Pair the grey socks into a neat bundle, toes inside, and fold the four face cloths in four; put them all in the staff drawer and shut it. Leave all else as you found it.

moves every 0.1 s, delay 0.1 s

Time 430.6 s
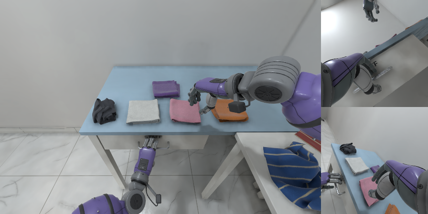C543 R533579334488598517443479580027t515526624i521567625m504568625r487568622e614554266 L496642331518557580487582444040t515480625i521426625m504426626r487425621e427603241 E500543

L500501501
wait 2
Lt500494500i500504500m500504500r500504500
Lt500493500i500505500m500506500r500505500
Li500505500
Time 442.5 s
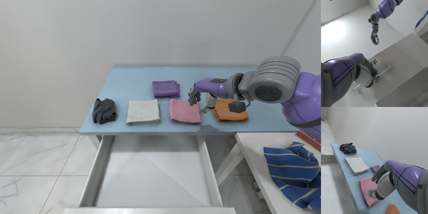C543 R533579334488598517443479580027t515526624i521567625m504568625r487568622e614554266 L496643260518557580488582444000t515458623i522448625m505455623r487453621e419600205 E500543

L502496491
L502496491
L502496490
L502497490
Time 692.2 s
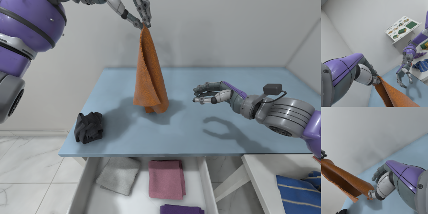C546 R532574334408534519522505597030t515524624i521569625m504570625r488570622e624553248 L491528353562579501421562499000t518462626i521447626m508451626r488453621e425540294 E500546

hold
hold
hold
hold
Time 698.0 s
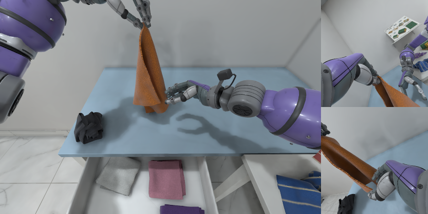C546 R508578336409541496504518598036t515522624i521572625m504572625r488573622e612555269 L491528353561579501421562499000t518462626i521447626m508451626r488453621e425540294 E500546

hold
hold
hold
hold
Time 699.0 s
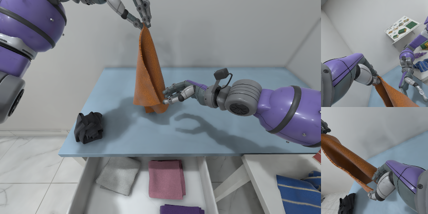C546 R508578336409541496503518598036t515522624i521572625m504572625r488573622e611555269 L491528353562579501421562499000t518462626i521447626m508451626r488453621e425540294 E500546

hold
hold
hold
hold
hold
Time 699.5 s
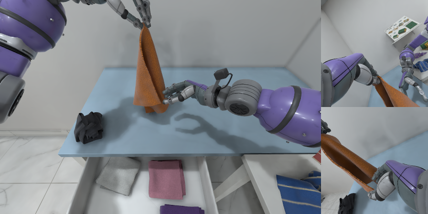C546 R508578336409541496503518598036t515522624i521572625m504572625r488573622e611555269 L491528353562579501421562499000t518462626i521447626m508451626r488453621e425540294 E500546

hold
hold
hold
hold
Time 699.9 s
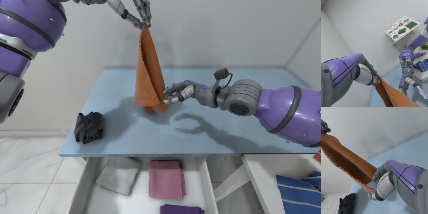C546 R508578336409541496503518598036t515522624i521572625m504572625r488573622e611555269 L491528353562579501421562499000t518462626i521447626m508451626r488453621e425540294 E500546

hold
hold
hold
hold
hold
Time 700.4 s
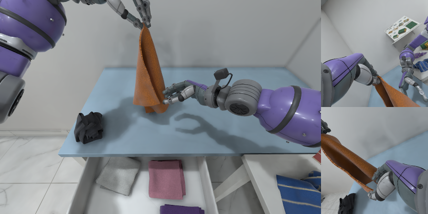C546 R508578336409541496503518598036t515522624i521572625m504572625r488573622e611555269 L491528353562579501421562499000t518462626i521447626m508451626r488453621e425540294 E500546

hold
hold
hold
hold
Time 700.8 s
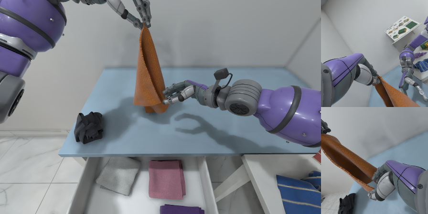C546 R508578336409541496503518598036t515522624i521572625m504572625r488573622e611555269 L491528353562579501421562499000t518462626i521447626m508451626r488453621e425540294 E500546

hold
hold
R498501500
R496502500
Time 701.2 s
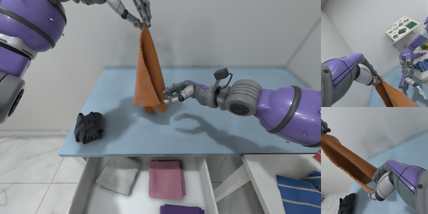C546 R507578336409541496503518598036t515522624i521572625m504572625r488573622e611555270 L491528353562579501421562499000t518462626i521447626m508451626r488453621e425540294 E500546

R494503500
R492504500
R489505500499501500500
R487506500
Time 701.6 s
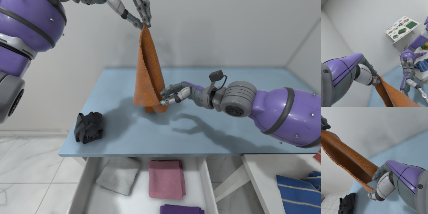C546 R504580336409541496504518598036t515522624i521572625m504572625r488573622e609558271 L491528353561579501421562499000t518462626i521447626m508451626r488453621e425540294 E500546

R488506500
R490505500
R493503499 L500500500
R495502500500500499500
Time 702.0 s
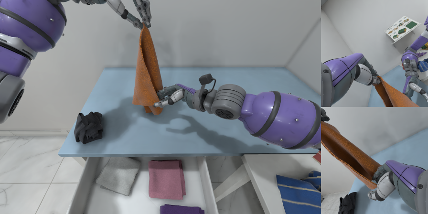C546 R500582336409541496504518598036t515522624i521572625m504572625r488573622e606561273 L491528353562579501421562499000t518462626i521447626m508451626r488453621e425540294 E500546

hold
hold
hold
R500500499
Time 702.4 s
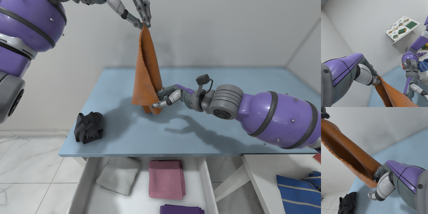C546 R499583336409542496504519598036t515522624i521572625m504572625r488573622e605561273 L491528353562579501421562499000t518462626i521447626m508451626r488453621e425540294 E500546

hold
hold
hold
hold
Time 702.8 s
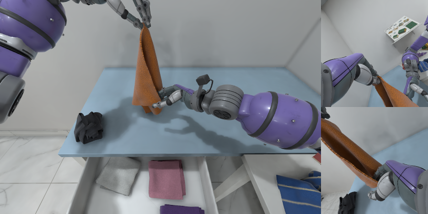C546 R499583336409541496504518598036t515522624i521572625m504572625r488573622e605562273 L491528353562579501421562499000t518462626i521447626m508451626r488453621e425540294 E500546

hold
hold
hold
hold
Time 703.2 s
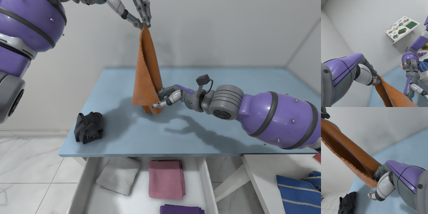C546 R499583336409541496504519598036t515522624i521572625m504572625r488573622e605562273 L491528353562579501421562499000t518462626i521447626m508451626r488453621e425540294 E500546

hold
hold
hold
hold
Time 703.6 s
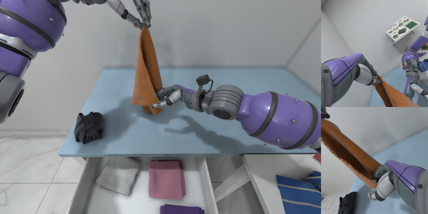C546 R499583336409541496504518598036t515522624i521572625m504572625r488573622e605562273 L491528353562579501421562499000t518462626i521447626m508451626r488453621e425540294 E500546

hold
hold
hold
hold
hold
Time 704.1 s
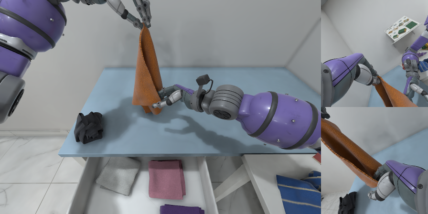C546 R499583336409541496504518598036t515522624i521572625m504572625r488573622e605562273 L491528353562579501421562499000t518462626i521447626m508451626r488453621e425540294 E500546

hold
hold
hold
hold
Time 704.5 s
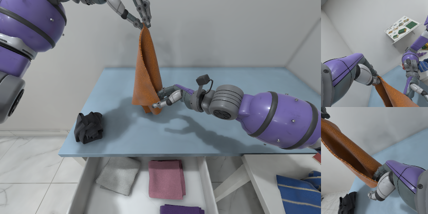C546 R499583336409541496504518598036t515522624i521572625m504572625r488573622e605562273 L491528353562579501421562499000t518462626i521447626m508451626r488453621e425540294 E500546

hold
hold
hold
hold
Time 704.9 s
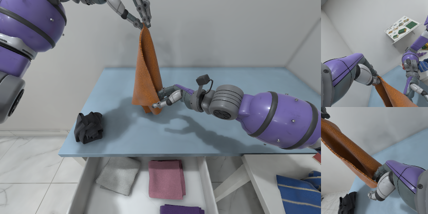C546 R499583336409541496504518598036t515522624i521572625m504572625r488573622e605562273 L491528353562579501421562499000t518462626i521447626m508451626r488453621e425540294 E500546

hold
Rt500503500i500498500m500498500r500498500
Rt500506500i500495500m500496500r500495500
Ri500495500m500496500
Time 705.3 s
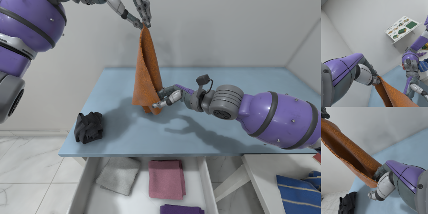C546 R499583336409541496504518598031t515524624i521570625m504571625r488571622e605562273 L491528353562579501421562499000t517462626i521447626m508451626r488453621e425540294 E500546

Rt500505500i500495500m500496500r500495500
Rt500504500i500495500m500496500r500495500
Rt500504500i500495500m500496500r500495500
Rt500504500i500495500m500496500r500495500
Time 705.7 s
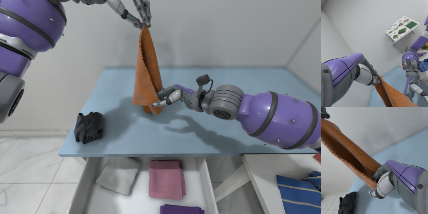C546 R499583336409541496504518598020t515530624i521564626m504565625r488564622e605562273 L491528353562579501421562499000t517462626i521447626m508451626r488453621e425540294 E500546

Rt500504500i500495500m500496500r500495500
Rt500504500i500495500m500495500r500495500
Rt500504500i500494500m500495500r500495500
Rt500504500i500494500m500495500r500495500
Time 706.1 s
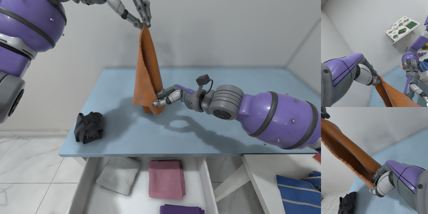C546 R499583336409541496504519598009t515535624i521558626m504560625r488558622e605562273 L491528353562579501421562499000t517462626i521447626m508451626r488453621e425540294 E500546

Rt500504500i500494500m500495500r500495500
Rt500505500i500494499m500495500r500495500
Rt500505500i500494499m500495500r500495500
Rt500506499i500493498m500495500r500495500
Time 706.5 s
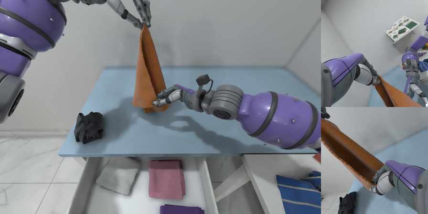C546 R499583336409541496504519598001t515537625i522553626m504554625r487552622e605562273 L491528353562579501421562499000t517462626i521447626m508451626r488453621e425540294 E500546

Rt500508499m500495500r500495500
Rt500504499i499497499m500494500
Rt500508498i499495499m500498499
Rt502521492i498487495m501495496
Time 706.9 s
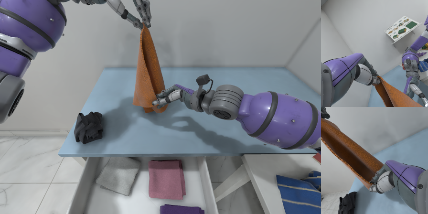C546 R499583336409541496504519598000t515537626i522552626m504550626r487547622e605562273 L491528353562579501421562499000t517462626i521447626m508451626r488453621e425540294 E500546

Rt504533485i498480491m501492494
Rt504538481i497479490m501490494
hold
Rt505536482
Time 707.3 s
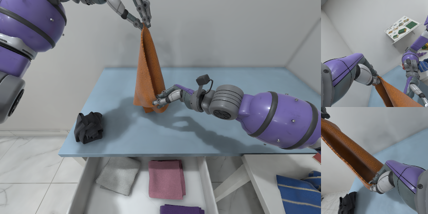C546 R499583336409541496504518598000t515539625i521551626m505551625r487547622e605562273 L491528353562579501421562499000t517462626i521447626m508451626r488453621e425540294 E500546

hold
hold
hold
hold
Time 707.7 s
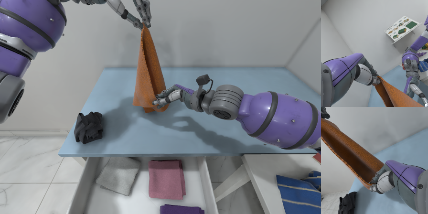C546 R499583336409541496504518598000t515539625i522551626m505551625r487547622e605562273 L491528353562579501421562499000t517462626i521447626m508451626r488453621e425540294 E500546

hold
hold
hold
hold
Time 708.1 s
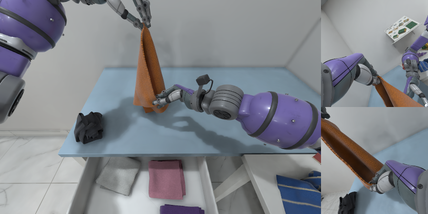C546 R499583336409541496504518598000t515539625i522551626m505551625r487547622e605562273 L491528353562579501421562499000t517462626i521447626m508451626r488453621e425540294 E500546

hold
hold
hold
hold
R503498501501500499500 L498500500500498500500
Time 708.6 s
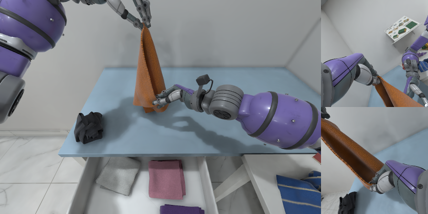C546 R499583336409541496504518598000t515539625i522551626m505551625r487547622e605562273 L491528353562579501421562499000t517462626i521447626m508451626r488453621e425540294 E500546

R507496503502500496500 L496500501500495501500
R510494504504500494500 L494500501500492501500
R514491506505500492500 L492500501499490501500
R516489507506500490500e507481501 L490500501499487501500
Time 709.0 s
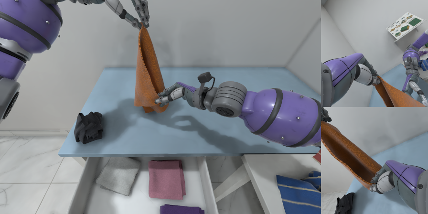C546 R502581337412547498505514599000t515539625i522551626m505551625r487547622e607558273 L489528354560580506421561491000t517462626i521447626m508451626r488453621e420542292 E500546

R518487508507500488500 L490500502499485501500
R518487508507500487500 L490500502499485501500
R517487508507500488500 L490501502498485501500
R516485509507500488500 L490501502498485501500e479498486
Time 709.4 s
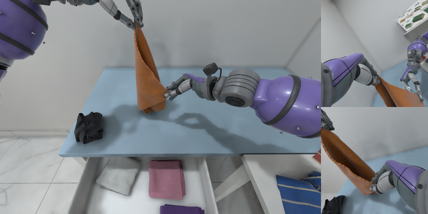C546 R510576341422562504507503600000t515539625i522551626m505551626r487547622e610550273 L485529355556581517424559473000t517462626i521447626m508451626r488453621e411544287 E500546

R515485509507500488500 L491501502499485501500
R513485509507500488500 L492501503499484502500
R513484510507500488500 L492502503499484502500
R512484510507500488500 L493502503499485501500
